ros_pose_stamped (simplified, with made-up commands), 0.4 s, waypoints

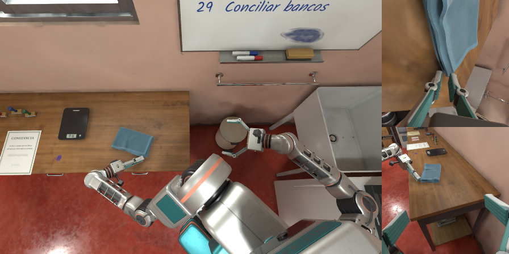R 291 329 1073, -42 77 -48, 82 55 16, 144. L -95 616 825, 82 -20 -54, 53 -13 84, 15. Camera 6 293 1942, 22 21 -95, 70 -72 0
right_pose: {position: {x: 0.2911, y: 0.3292, z: 1.0726}, orientation: {x: -0.370, y: -0.777, z: -0.299, w: 0.413}}
right_gripper: {position: 0.1439}
left_pose: {position: {x: -0.0947, y: 0.6160, z: 0.8249}, orientation: {x: 0.691, y: 0.543, z: 0.295, w: 0.376}}
left_gripper: {position: 0.0148}

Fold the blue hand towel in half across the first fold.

right_pose: {position: {x: 0.2919, y: 0.3289, z: 1.0736}, orientation: {x: -0.371, y: -0.777, z: -0.297, w: 0.412}}
left_pose: {position: {x: -0.0861, y: 0.6159, z: 0.8249}, orientation: {x: 0.691, y: 0.542, z: 0.294, w: 0.376}}
